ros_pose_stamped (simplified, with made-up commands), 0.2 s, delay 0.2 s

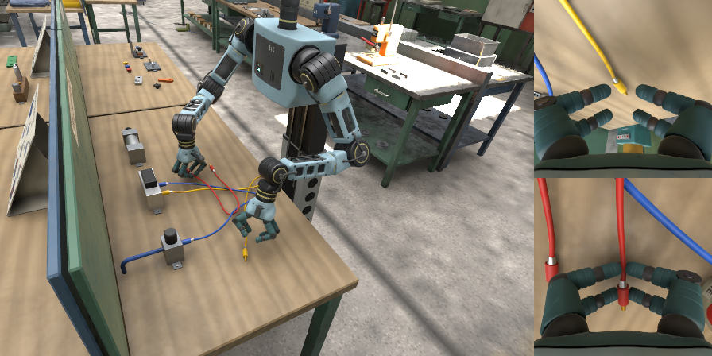R 413 -3 14, -2 7 -100, 95 30 0, 2, tips 19 -8 110, 19 10 110, -19 12 108, -19 -12 108. L 357 405 47, 35 20 -91, -65 76 -8, 26, tips 19 21 109, 19 -21 109, -19 -21 109, -19 21 109. Base. Camera 673 956 757, -43 -68 -60, -87 48 8
right_pose: {position: {x: 0.4131, y: -0.0030, z: 0.0143}, orientation: {x: -0.590, y: -0.806, z: -0.022, w: 0.027}}
right_gripper: {position: 0.0023}
right_thumb: {thumb_x: 0.0186, thumb_y: -0.0085, thumb_z: 0.1098}
right_index: {index_x: 0.0186, index_y: 0.0100, index_z: 0.1099}
right_middle: {middle_x: -0.0186, middle_y: 0.0125, middle_z: 0.1084}
right_ring: {ring_x: -0.0186, ring_y: -0.0122, ring_z: 0.1083}
left_pose: {position: {x: 0.3565, y: 0.4053, z: 0.0466}, orientation: {x: -0.348, y: 0.914, z: 0.032, w: 0.205}}
left_gripper: {position: 0.0258}
left_thumb: {thumb_x: 0.0186, thumb_y: 0.0212, thumb_z: 0.1088}
left_index: {index_x: 0.0186, index_y: -0.0208, index_z: 0.1091}
left_middle: {middle_x: -0.0186, middle_y: -0.0211, middle_z: 0.1090}
left_ring: {ring_x: -0.0186, ring_y: 0.0205, ring_z: 0.1092}
base: {forward: 0.0000, left: 0.0000, turn_left: 0.000}

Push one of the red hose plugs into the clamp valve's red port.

right_pose: {position: {x: 0.4138, y: -0.0020, z: 0.0299}, orientation: {x: -0.356, y: -0.935, z: -0.001, w: -0.001}}
right_gripper: {position: 0.0000}
right_thumb: {thumb_x: 0.0186, thumb_y: 0.0021, thumb_z: 0.1014}
right_index: {index_x: 0.0186, index_y: -0.0056, index_z: 0.0976}
right_middle: {middle_x: -0.0186, middle_y: -0.0014, middle_z: 0.0988}
right_ring: {ring_x: -0.0186, ring_y: 0.0013, ring_z: 0.0987}
left_pose: {position: {x: 0.3564, y: 0.4053, z: 0.0465}, orientation: {x: -0.535, y: 0.819, z: -0.010, w: 0.206}}
left_gripper: {position: 0.0260}
left_thumb: {thumb_x: 0.0186, thumb_y: 0.0211, thumb_z: 0.1088}
left_index: {index_x: 0.0186, index_y: -0.0207, index_z: 0.1092}
left_middle: {middle_x: -0.0186, middle_y: -0.0217, middle_z: 0.1095}
left_ring: {ring_x: -0.0186, ring_y: 0.0202, ring_z: 0.1089}
base: {forward: 0.0001, left: 0.0000, turn_left: 0.000}
